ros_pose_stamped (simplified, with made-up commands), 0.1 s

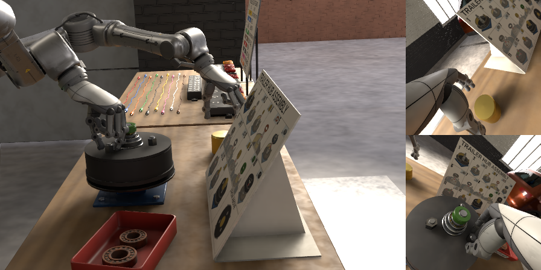R 558 -39 138, 0 -1 -100, 94 -34 0, 13, tips 15 29 134, 17 71 135, 7 47 76, -11 43 67. L 818 276 102, -1 0 -100, -88 48 1, 88, tips 10 1 134, 26 -103 135, 7 -103 136, -11 -43 71. Base. Camera 790 -1103 487, -2 95 -30, 100 1 -4
right_pose: {position: {x: 0.5582, y: -0.0386, z: 0.1377}, orientation: {x: 0.819, y: 0.574, z: -0.004, w: 0.002}}
right_gripper: {position: 0.0133}
right_thumb: {thumb_x: 0.0151, thumb_y: 0.0294, thumb_z: 0.1340}
right_index: {index_x: 0.0166, index_y: 0.0706, index_z: 0.1348}
right_middle: {middle_x: 0.0072, middle_y: 0.0472, middle_z: 0.0760}
right_ring: {ring_x: -0.0108, ring_y: 0.0433, ring_z: 0.0671}
left_pose: {position: {x: 0.8175, y: 0.2756, z: 0.1024}, orientation: {x: 0.509, y: -0.861, z: -0.002, w: 0.002}}
left_gripper: {position: 0.0882}
left_thumb: {thumb_x: 0.0101, thumb_y: 0.0012, thumb_z: 0.1337}
left_index: {index_x: 0.0256, index_y: -0.1032, index_z: 0.1353}
left_middle: {middle_x: 0.0069, middle_y: -0.1034, middle_z: 0.1356}
left_ring: {ring_x: -0.0108, ring_y: -0.0434, ring_z: 0.0713}
base: {forward: 0.0000, left: 0.0000, turn_left: 0.000}

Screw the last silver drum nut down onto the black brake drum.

right_pose: {position: {x: 0.5579, y: -0.0391, z: 0.1368}, orientation: {x: 0.646, y: 0.764, z: 0.000, w: -0.003}}
right_gripper: {position: 0.0089}
right_thumb: {thumb_x: 0.0161, thumb_y: 0.0344, thumb_z: 0.1340}
right_index: {index_x: 0.0166, index_y: 0.0686, index_z: 0.1348}
right_middle: {middle_x: 0.0062, middle_y: 0.0473, middle_z: 0.0798}
right_ring: {ring_x: -0.0108, ring_y: 0.0433, ring_z: 0.0710}
left_pose: {position: {x: 0.8176, y: 0.2761, z: 0.1021}, orientation: {x: 0.509, y: -0.861, z: -0.002, w: 0.002}}
left_gripper: {position: 0.0885}
left_thumb: {thumb_x: 0.0098, thumb_y: 0.0014, thumb_z: 0.1336}
left_index: {index_x: 0.0255, index_y: -0.1036, index_z: 0.1352}
left_middle: {middle_x: 0.0069, middle_y: -0.1036, middle_z: 0.1356}
left_ring: {ring_x: -0.0108, ring_y: -0.0434, ring_z: 0.0714}
base: {forward: -0.0001, left: 0.0001, turn_left: 0.000}
